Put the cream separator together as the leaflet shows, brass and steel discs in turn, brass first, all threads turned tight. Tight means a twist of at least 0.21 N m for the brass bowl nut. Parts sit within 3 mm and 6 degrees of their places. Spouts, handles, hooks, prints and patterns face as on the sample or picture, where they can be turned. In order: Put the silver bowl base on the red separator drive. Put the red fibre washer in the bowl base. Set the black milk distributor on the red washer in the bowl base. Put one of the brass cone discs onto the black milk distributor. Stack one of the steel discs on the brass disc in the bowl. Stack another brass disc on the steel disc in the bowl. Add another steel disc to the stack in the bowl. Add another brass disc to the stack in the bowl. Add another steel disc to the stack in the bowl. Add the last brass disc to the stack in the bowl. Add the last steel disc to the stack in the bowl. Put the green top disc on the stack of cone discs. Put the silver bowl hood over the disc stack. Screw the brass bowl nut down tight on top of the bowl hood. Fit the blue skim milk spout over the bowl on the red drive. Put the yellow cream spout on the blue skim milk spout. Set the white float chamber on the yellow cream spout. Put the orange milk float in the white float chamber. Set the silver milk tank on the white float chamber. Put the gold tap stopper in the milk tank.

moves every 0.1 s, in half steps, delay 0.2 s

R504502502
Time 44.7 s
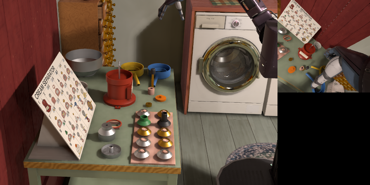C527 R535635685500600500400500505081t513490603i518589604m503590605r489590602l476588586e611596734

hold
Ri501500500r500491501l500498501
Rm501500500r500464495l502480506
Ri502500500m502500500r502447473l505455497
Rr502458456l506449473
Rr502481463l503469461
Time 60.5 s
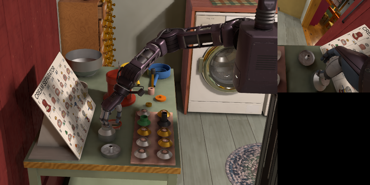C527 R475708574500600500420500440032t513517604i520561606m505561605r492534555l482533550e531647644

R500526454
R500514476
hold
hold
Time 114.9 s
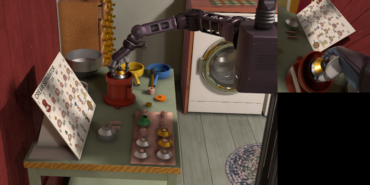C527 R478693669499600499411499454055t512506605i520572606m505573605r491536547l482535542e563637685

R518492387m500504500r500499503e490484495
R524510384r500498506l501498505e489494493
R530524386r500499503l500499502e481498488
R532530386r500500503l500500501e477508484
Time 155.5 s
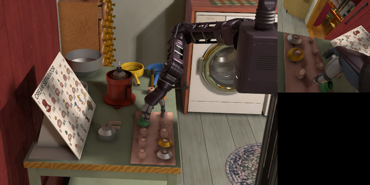C527 R517709589499600499420499440069t513499605i520580605m505580606r492534555l482533550e547650669

R531520444
R517510471
R505502490
hold
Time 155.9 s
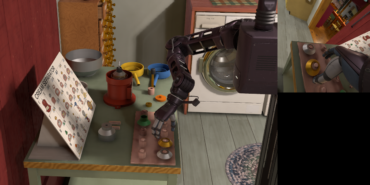C527 R526715573499600499421499439069t513499605i520580605m505580606r492534555l482533550e541660655

hold
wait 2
R500502498
hold
hold
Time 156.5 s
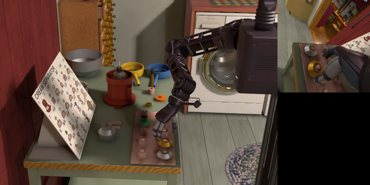C527 R527715572499600499421499439069t513499605i520580605m505580606r492534555l482533550e541661654

hold
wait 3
R500518498
R500536498
R500544498
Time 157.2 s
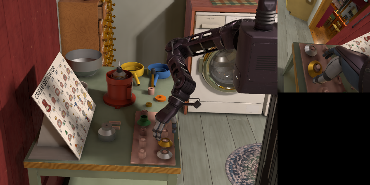C527 R526716572499600499421499439069t513499605i520580605m505580606r492534555l482533550e541661654

R500538498
R500524498
hold
hold
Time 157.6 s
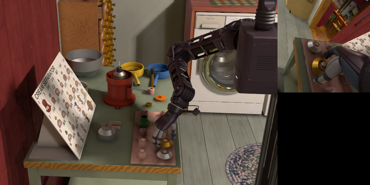C527 R526724572499600499421499439069t513499605i520580605m505580606r492534555l482533550e543666653

hold
R500500498t500505500i500494500m500490500
hold
Ri500494500m500495500
Rt500504500i500495500m500498500
Rt500504500
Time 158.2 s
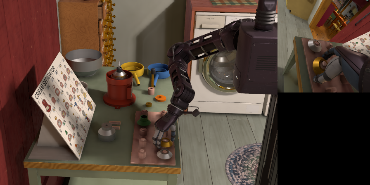C527 R526725572499600499421499439059t513502605i520575605m505572606r492534555l482533550e544666653

Rt500504500
Ri500498500m500498499
Rt500508500i500496500m500495499r500500498l500500498
R500490498t500509500i500495500l501500498
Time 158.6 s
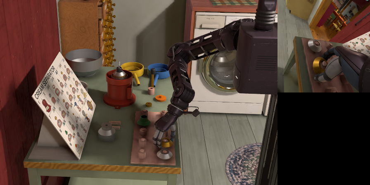C527 R526725572499600499421499439054t513505605i520572605m505572606r492534555l482533550e544666653

R500472498t500510500i500494500m500494499r500500498
R495458508r500500498l501500498e489468511
R486450525500502500500i499495500r500500498
R476448548r500500498l500500498
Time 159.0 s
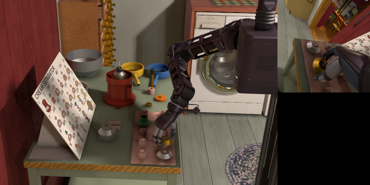C527 R526721572499600499421499439053t513505605i520570605m505570605r492534553l483533548e543665654

R464446571500504500500
R456448587500506500500t501510500r500500498l500500498
R452448590
R452448588502504500500m500495500r500500498l500500498e537434561
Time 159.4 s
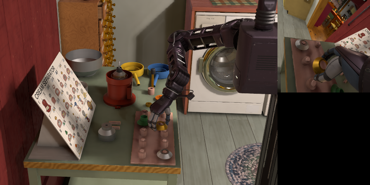C527 R520710584499600499419499441053t513505605i520570605m505570605r492534551l482533546e544655663

R452448586502506500500e539432558
R454448588500506500500
R454448588500504500500r499501499l500501499
R454450588500504500500
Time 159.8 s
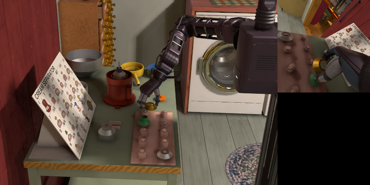C527 R510700603499600499417499444053t513505605i520570605m505570605r492534549l482533544e552641677

R454450586500506498500
R454450588502506500500
R454452590502504500500r500501499l500501499
R456456591502504500500
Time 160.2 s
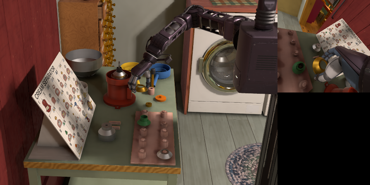C527 R500689622499600499415499447053t513505605i520570605m505570606r491535548l482534543e562632685

R454458592500504500500
R454464594500504500500
R452470596500506500500e502490500
R454480596502506500500e492492495
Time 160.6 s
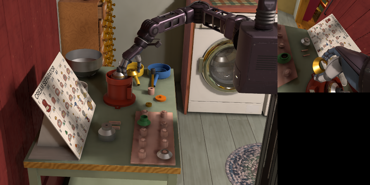C527 R490680642499600499414499449053t513505605i520570605m505570606r491535547l482535542e567628688

R454492596502504500500
R461502585502504500500
R468508568
R481508538
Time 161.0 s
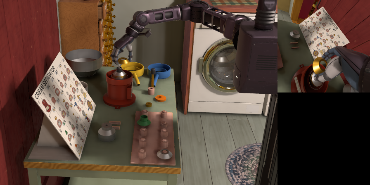C527 R480677663500600499412499452053t513505605i520570605m505570606r491535547l482535542e566628687

R493504515
hold
hold
hold
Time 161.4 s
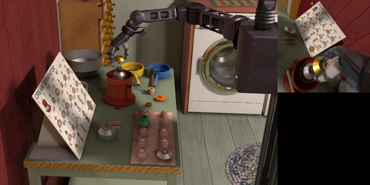C527 R477678670500600499412499453053t513505605i520570605m505570606r491535547l482535542e562629685

hold
hold
R502496496
hold
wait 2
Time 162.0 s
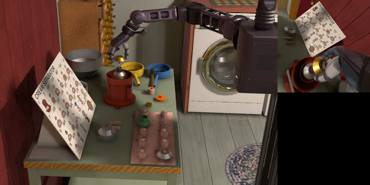C527 R477678670500600499412499453053t513505605i520570605m505570606r491535547l482535542e563629685

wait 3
R502518498
R500538498
R500554498500500498500
R500556496
R502542496
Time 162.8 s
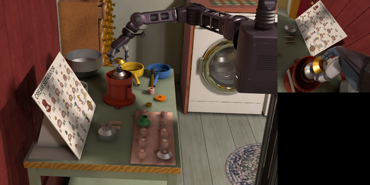C527 R477682670500600499412499453053t513505605i520570605m505570606r491535547l482535542e562631685

R502528498
R502524498
R502526498
R502518498
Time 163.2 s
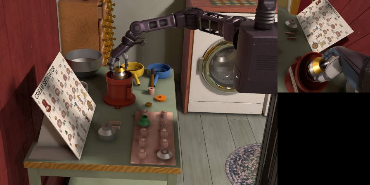C527 R477691670501600499412500453053t513505605i520570605m505570606r491535547l482535542e561635684

hold
hold
hold
Rt500505500i500498500m500498500
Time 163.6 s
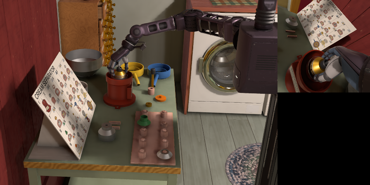C527 R477695670500600499412500453053t513505605i520570605m505570606r491535547l482535542e561637684

R502492498t501500500i500500501m500499500
R502474496t500498500i500502500m500502500e504484504
R503456488t500496500i500504500m500504500e504474504
R512448459500498500500t500493500i500508500m500509500r500500501l500500501
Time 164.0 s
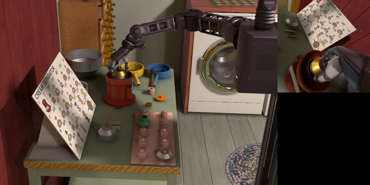C527 R477694670501600499412500453055t513504605i520571606m505571606r491535547l482535542e561637684

R522456426500496502500t500496500i500507500r500498503l500498504
R532480404r500499505l500499503
R535496397500496500500t499501500l501499505
R537510395r500500502l501499503e496492500
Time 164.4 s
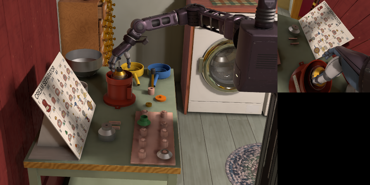C527 R480686660500600500412499452068t513498605i520579606m505579606r492534549l481534545e563631685

R539516395498496500500r500500502l501499503e492494495
R541520397498496500500e485498491
R543524397498494500500r500500502
R543528399r500500502l500500501
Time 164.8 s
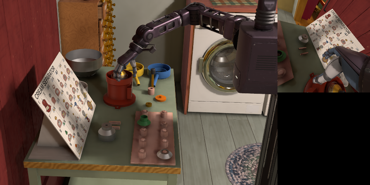C527 R487688638499600499414499450068t512499605i520579606m505580606r492534553l482533549e563630685

R543530399500496500500
R543528401500496500500
R543530401500496500500
R544532403500496500500
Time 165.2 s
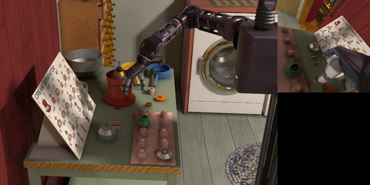C527 R496694617499600500416499447068t512499605i520579606m505580606r492534555l482533550e557632682

R544532403500496500500
R544532403500496500500e456538448
R544532403500496500500e457540442
R546532404500496500500e459544436
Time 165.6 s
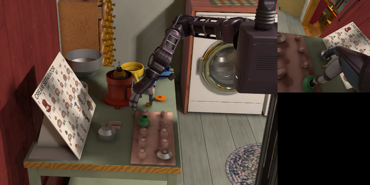C527 R505701597499600500417499444068t512499605i520579606m505580606r492534555l482533550e549639674

R546534404498496500500e462546428
R544532403500496500500
R544532403500496500500
R544532403500496500500
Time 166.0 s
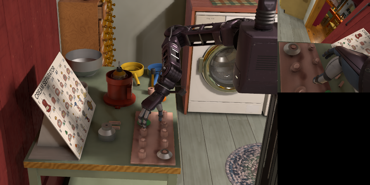C527 R514708577500600499419499442068t512499605i520579606m505580606r492534555l482533550e540648660

R542530409500496500500
R533522425500496502500
R525516446e494520447
R514508473
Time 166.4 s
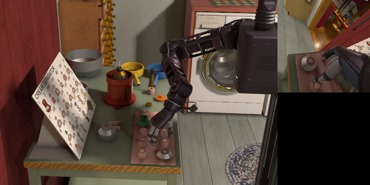C527 R523714558500600499420500440068t512499605i520579606m505580606r492534555l482533550e535659642

R505502490
hold
hold
hold
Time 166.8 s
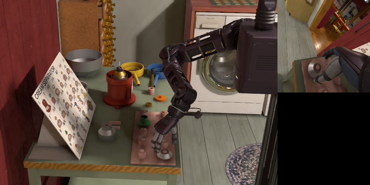C527 R525716553499600499421499439068t512499605i520579606m505580606r492534555l482533550e534661634

hold
R502500500
hold
hold
R500500500
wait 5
R500518498
R500536498
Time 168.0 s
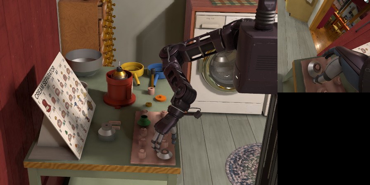C527 R525716553499600499421499439068t512499605i520579606m505580606r492534555l482533550e534661635

R502544498
R502540498
R502526498
hold
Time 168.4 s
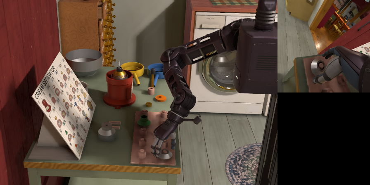C527 R525723553499600499421499439068t512499605i520579606m505580606r492534555l482533550e536665635

hold
hold
Rt500504500i500491500m500490500
hold
Rt500504500i500497500m500496500
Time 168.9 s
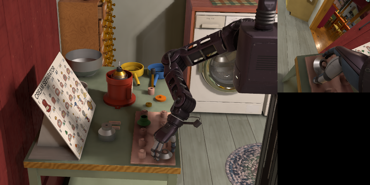C527 R525725553499600499421499439068t512499605i520579606m505580606r492534555l482533550e537667634

Rt500504500i500498500m500498500
Rt500504500
Rt500504500
Rt500502500i500501500m500498499
Rt500506500i500499500m500496499r500500499l500500499
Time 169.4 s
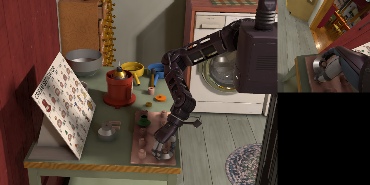C527 R525725553499600499421499439055t513505605i520572606m505572606r492534555l482533550e537667634

Rt500509500i500497500m500495499r500500497l501500498
hold
R500490500t500509500i499496500m500494499r500500498l501500498
R500472500r500500498l500500498
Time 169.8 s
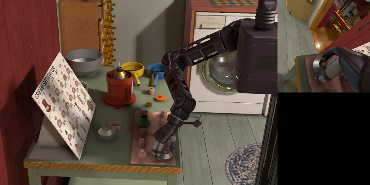C527 R525725553499600499421499439053t513506605i520571606m505571605r492534553l482533549e537667634

R495458510r500500498l500500498e487468513
R485454529r500500498l500500498
R471454556500502500500
R461456577500504498500r500500498l500501498
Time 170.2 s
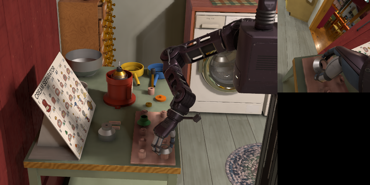C527 R524719555499600499421499439053t512506605i520571606m505571605r492534551l482533546e535664635

R456458591500504498500
R454458596500504500500e523446588
R454458594500504500500r500501499l500501499e527442583
R456458595502506500500e532442577
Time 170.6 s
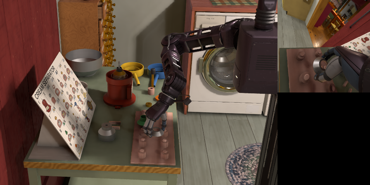C527 R516710571500600499419499441053t512506605i520571606m505571605r492534549l482534544e536654650

R458458595e538446572
R458458595500504500500e544450568
R458460597500504500500i500497500r500501499l500501499e545452558
R459460599500506500500
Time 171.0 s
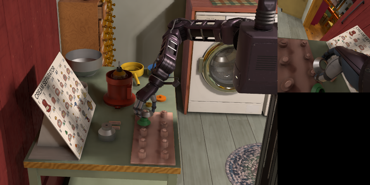C527 R506701592499600499418499443053t512506605i520571606m505571605r492535548l482535543e543643667

R459462599
R459462599502504500500
R461464599502504500500
R461466601502506500500
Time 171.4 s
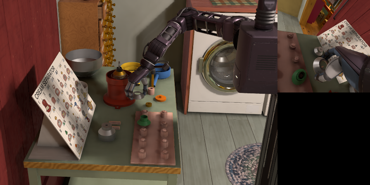C527 R497693613499600499416499446053t512506605i520571606m505571605r492536547l482535543e553634679

R463468601
R463470601500504500500
R463472601500504500500
R465474601502504500500
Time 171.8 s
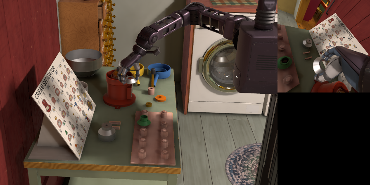C527 R489686635499600499414499449053t512506605i520571606m505571605r492536547l482535543e562629685

R465476603502504500500
R465478603502504500500
R470480592500504502500
R478484568
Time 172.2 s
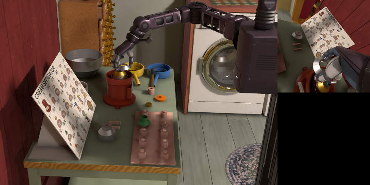C527 R481681657500600499412499452053t512506605i520571606m505571605r492536547l482535543e565629687

R486490541502502500500
R495496516e494490497
hold
hold
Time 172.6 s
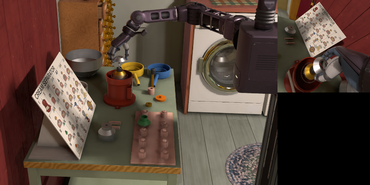C527 R477678670499600499411499453053t512506605i520571606m505571605r492536547l482535543e563630686

hold
R502498498
hold
hold
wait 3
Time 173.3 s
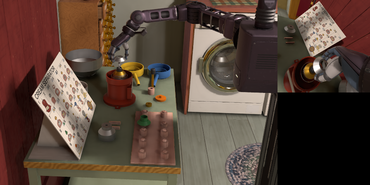C527 R477678670499600499411499454053t512506605i520571606m505571605r492536547l482535543e563628686

hold
R502516496
R502534496498500500500
R500550498
R500554498
R502546498
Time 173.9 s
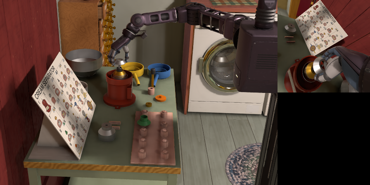C527 R477683670500600499411499454053t512506605i520571606m505571605r492536547l482535543e563630685

R502530498
R502522498
R502522498
R502514498
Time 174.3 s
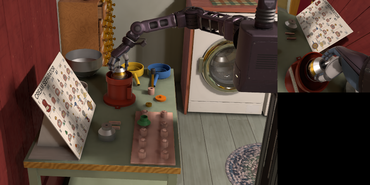C527 R477692670500600498411499454053t512506605i520571606m505571605r492536547l482535543e562634685

hold
hold
hold
Rt500507500i500498500m500496500
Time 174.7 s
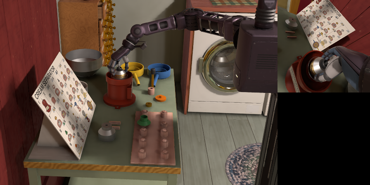C527 R477695670500600498411499454053t512506605i520571606m505571605r492536547l482535543e562636684

R502494498t500502500i500499500m500499500
R502478498t500499500i500501500m500501500
R500458498t500497500i500503500m500503500
R500436498t500495500i500505500m500505500e503466506
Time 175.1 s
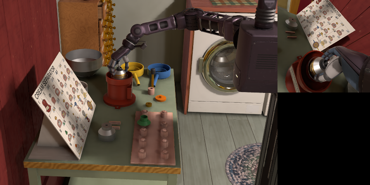C527 R477694670500600498411499454054t512505605i520571606m505572605r492536547l482535543e562636684

R502422498t500494500i500506500m500507500r500500503l500499503e503462506
R502430496t500496500r500499503l500499502
R502448498i500503500r500500504l500499503
R502474498r500500503l501498503
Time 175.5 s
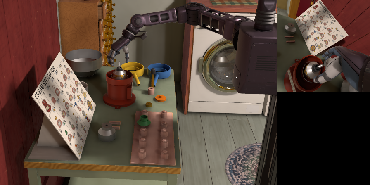C527 R477681670499600498411499454066t512500605i520577606m505578605r492535549l482535544e563630685

Rr500500503l501498503
Rl501499503
Rr500500502
hold
Rl500500501
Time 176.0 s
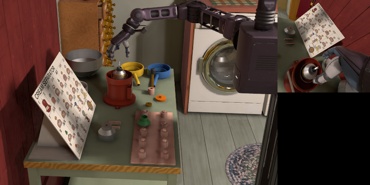C527 R477676670500600498411499454068t512499605i520579606m505580605r492535553l482533549e563627686

Rr500499501
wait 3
R500494498e498496500
R500480498e500484500
R502466498e500468500
R502462498e500462500
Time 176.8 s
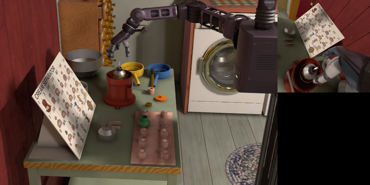C527 R477675670500600498411499454068t512499605i520579606m505580605r492534555l482533550e563627685

R502468498e500470500
hold
hold
R502498498
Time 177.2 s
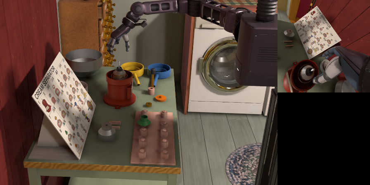C527 R477669670500600499411499454068t512499605i520579606m505580605r492534555l482533550e563620685

hold
hold
R510510479t500505500i500496500m500494500
R519524462t500511500i500490500m500488500
R529540440t500511500
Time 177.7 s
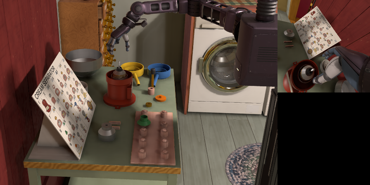C527 R477669670500600498411499454068t512499605i520579606m505580605r492534555l482533550e563620686

R537550425t500503500i500493500m500495500
R541554417t500503500m500498500
R541556415500500498500i500500499m500498500
R542556413t501508499i500498499m500495499r500500498l500501498e490506495
